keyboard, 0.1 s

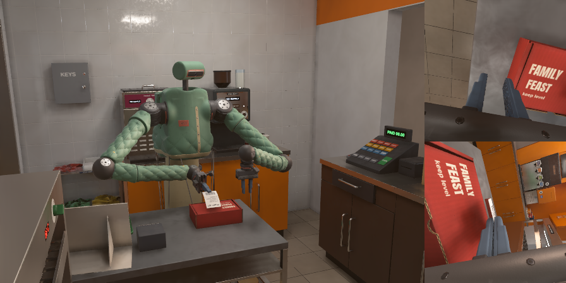R -32 630 1800, 45 27 -85, 7 -96 -27, 0. L 171 629 1796, 0 100 0, -96 0 -27, 26. Base. Camera 775, 0 19 98, 100 2 0

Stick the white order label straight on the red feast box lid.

R> f4 x1 L> a12 s5
